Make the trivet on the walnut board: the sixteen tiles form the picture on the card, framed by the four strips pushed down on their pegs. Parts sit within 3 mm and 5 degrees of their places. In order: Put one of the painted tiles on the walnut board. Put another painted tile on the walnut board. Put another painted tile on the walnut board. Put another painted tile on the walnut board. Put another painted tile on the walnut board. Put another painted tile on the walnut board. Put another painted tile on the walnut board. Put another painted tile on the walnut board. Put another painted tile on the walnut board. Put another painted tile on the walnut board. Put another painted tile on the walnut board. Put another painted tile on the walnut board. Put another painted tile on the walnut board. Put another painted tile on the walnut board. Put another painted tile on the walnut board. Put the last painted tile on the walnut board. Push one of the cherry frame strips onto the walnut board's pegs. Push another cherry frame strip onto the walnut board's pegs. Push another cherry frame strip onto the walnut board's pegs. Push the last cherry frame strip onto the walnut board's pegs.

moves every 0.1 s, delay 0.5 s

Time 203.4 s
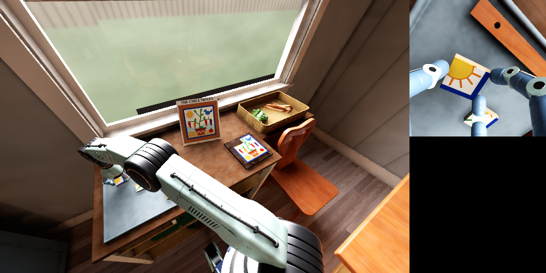C546 R399663339498600504570499571046t500455647i521512647m479514648e471565299

R563498526500464498500
R562498526500464498500
R563498526499464498500
R561499525499465498500
R562500525500464498500
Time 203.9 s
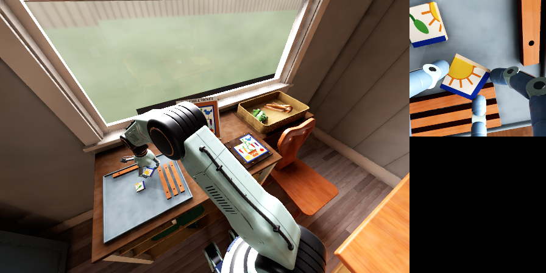C546 R429661351497600503518498598046t500455647i521512647m479514648e485549305

R563500526500464499500
R560499525499465499500
R560500525499465499500
R562501526500464499500
R563501526500464499500
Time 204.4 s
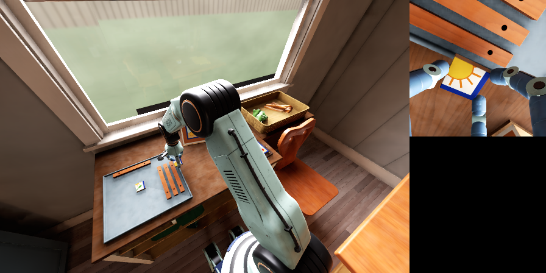C546 R464661364498600501452499588046t500455647i521512647m479514648e502539312

R561501525500464499500
R561501526500464500500
R562502526499464500500
R560503525499465500500
R550503521500470500500
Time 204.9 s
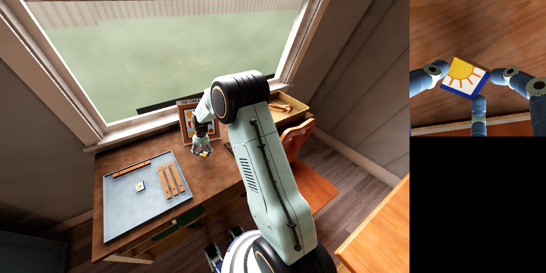C546 R498661378499600499408499539046t500455647i521512647m479514648e518537319

R540502516500477499500
R528502511500484499500
R518501508501489500500
R511501504501493500500
R506501502500497499500
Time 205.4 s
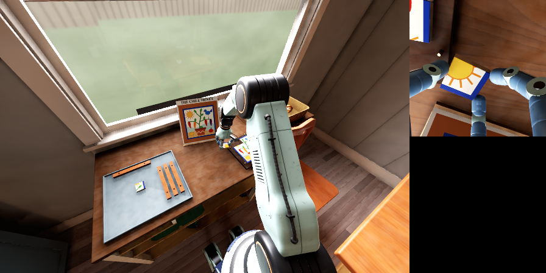C546 R534662392499600496405498470046t500455647i521512647m479514648e536542328

R502500501500499499500
hold
hold
hold
R499503500502501500500
